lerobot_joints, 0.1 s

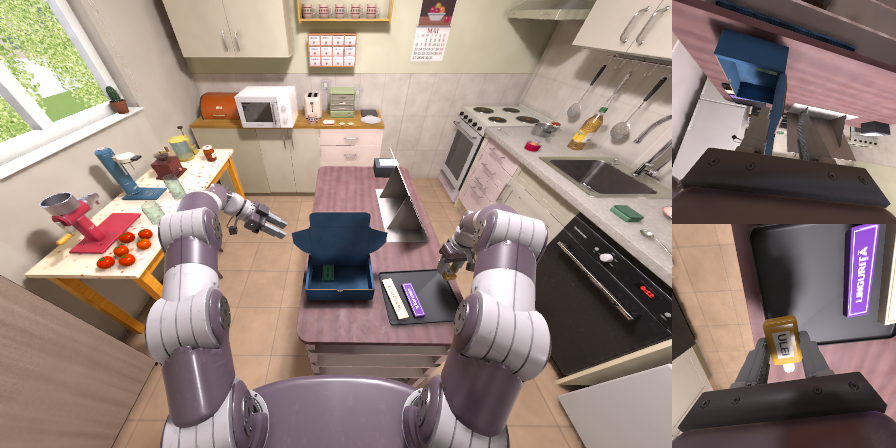R joints 26 39 24 70 0 48 -33, 494 -403 979, 0 0 -100, -12 99 0, 43. L joints 17 48 14 56 -134 -80 62, 582 185 1092, 6 -73 -68, 100 8 0, 40. Torso joints 767. Base. Camera 26 -1 1647, 72 0 -69, -1 -100 0
{"right_j1.pos": 26.3, "right_j2.pos": 38.5, "right_j3.pos": 23.6, "right_j4.pos": 69.7, "right_j5.pos": 0.1, "right_j6.pos": 47.9, "right_j7.pos": -33.5, "right_grip.pos": 45, "left_j1.pos": 17.5, "left_j2.pos": 48.3, "left_j3.pos": 13.5, "left_j4.pos": 55.7, "left_j5.pos": -133.7, "left_j6.pos": -80.1, "left_j7.pos": 61.6, "left_grip.pos": 43, "t1.pos": 766.6, "forward.pos": 0.0, "left.pos": 0.0, "turn_left.pos": 0.0}

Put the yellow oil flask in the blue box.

{"right_j1.pos": 21.9, "right_j2.pos": 33.0, "right_j3.pos": 24.9, "right_j4.pos": 74.5, "right_j5.pos": 0.5, "right_j6.pos": 47.5, "right_j7.pos": -28.5, "right_grip.pos": 43, "left_j1.pos": 17.5, "left_j2.pos": 48.4, "left_j3.pos": 13.4, "left_j4.pos": 55.6, "left_j5.pos": -133.7, "left_j6.pos": -80.2, "left_j7.pos": 61.7, "left_grip.pos": 43, "t1.pos": 766.5, "forward.pos": 0.0, "left.pos": 0.0, "turn_left.pos": 0.0}
